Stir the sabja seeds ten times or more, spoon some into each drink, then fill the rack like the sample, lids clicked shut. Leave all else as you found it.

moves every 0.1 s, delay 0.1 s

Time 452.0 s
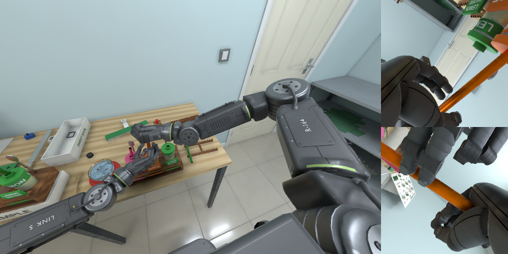C543 R450582336424500565435500424000t514539602i521544606m505539604r492534551l482534546e566548327 L459598327494483598402482491026t513479604i520441605m505441605r491466556l482467550e382584237 E480543

Lt500495500i500504500m500504500
Li500504500m500504500
Ri499497499 Lt500496500i500504500m500505500
Lt500496500i500504500m500505500
Li500504500m500505500
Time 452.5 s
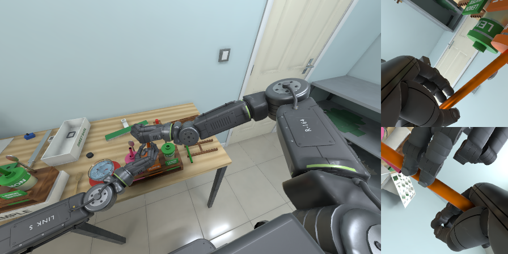C543 R450582336424500565435500424000t514539602i521544606m505539604r492534551l482534546e566548327 L459598327494483598402482491014t513474604i520446605m505447605r491466556l482467550e382584237 E480543

Lt500496500i500505500m500505500
Lt499496500i500505500m500505500
Lt499501500i500505500m501500500
Ri499498499 Lt500496499i500501500m500502499
Lt501487496i499504498m500505497r500500498l500500498
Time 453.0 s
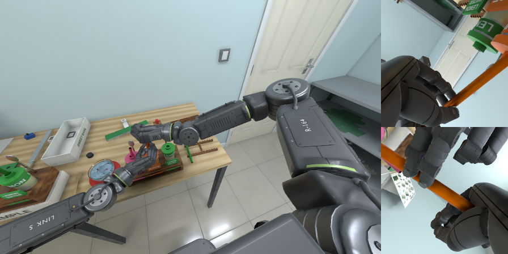C543 R450582336424500565435500424000t514539602i521544606m505539604r492534551l482534546e566548327 L459598327494483598402482491009t513473605i520452606m506451606r491466556l482467550e382584237 E480543

Lt503479492i498507497m499510496
Rt500500499 Lt503477490i498510495m499511494r500500497l501500498
Li498511495m499512494l501500498
Lt502479491r500500498
Rt500500501 Li498511496r500500498l500500498
